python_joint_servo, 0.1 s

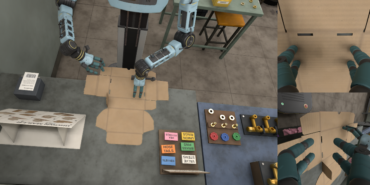R joints -20 36 -4 112 73 -77 -80, 316 -180 94, 0 66 -75, 0 75 66, 39, tips 19 -28 131, 19 28 131, -19 28 131, -19 -29 131. L joints 19 16 -54 89 25 -88 -129, 373 62 16, 0 0 -100, 100 1 0, 108, tips 19 62 131, 19 -62 131, -19 -62 131, -19 62 131. Torso joints 855. Base. Camera 946 -26 1062, -45 8 -89, -5 99 12
right.servo_j([-0.344, 0.624, -0.075, 1.957, 1.267, -1.342, -1.399])
right.gripper.move(0.039)
right.move_thumb(0.019, -0.028, 0.131)
right.move_index(0.019, 0.028, 0.131)
right.move_middle(-0.019, 0.028, 0.131)
right.move_ring(-0.019, -0.029, 0.131)
left.servo_j([0.329, 0.287, -0.950, 1.562, 0.434, -1.531, -2.244])
left.gripper.move(0.108)
left.move_thumb(0.019, 0.062, 0.131)
left.move_index(0.019, -0.062, 0.131)
left.move_middle(-0.019, -0.062, 0.131)
left.move_ring(-0.019, 0.062, 0.131)
torso.move(0.855)
base.move(0.000, 0.000, 0.000)

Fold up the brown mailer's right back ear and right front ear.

right.servo_j([-0.484, 0.600, -0.042, 1.870, 1.327, -1.256, -1.611])
right.move_ring(-0.019, -0.028, 0.131)
left.servo_j([0.331, 0.285, -0.951, 1.557, 0.435, -1.530, -2.246])
left.gripper.move(0.107)
left.move_index(0.019, -0.062, 0.132)
left.move_middle(-0.019, -0.061, 0.132)
